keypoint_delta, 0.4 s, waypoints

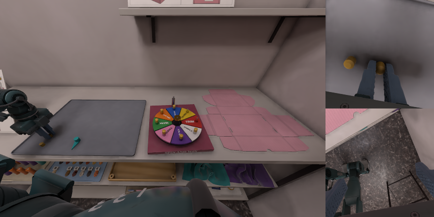R 471 242 118, 0 100 0, 96 0 -27, 110. L -533 423 312, 0 100 0, 4 0 100, 14. Base. Head 16 40. Camera 1293, 0 64 77, 100 0 0

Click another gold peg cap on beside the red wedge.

R500500500 L526459502499500486500501514 B500500500
